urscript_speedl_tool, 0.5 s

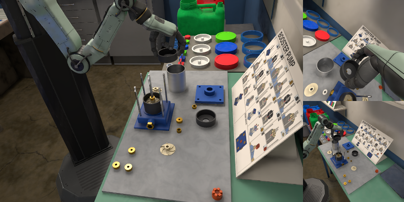R 4 482 932, 1 100 0, 99 -1 -10, 73, tips 19 9 149, 31 102 150, 8 101 150, -13 51 68. Base. Camera 1548, -8 61 79, 99 13 0

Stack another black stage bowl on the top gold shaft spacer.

speedl(in_tool([-0.158, -0.104, -0.011, 0.00, 0.01, 0.23]), a=5)
rq_move(125)
set_thumb([0.003, 0.001, 0.000])
set_index([0.000, 0.000, 0.000])
set_middle([0.000, 0.000, 0.000])
set_ring([0.000, 0.002, 0.000])
set_base([0.000, 0.000, 0.000])
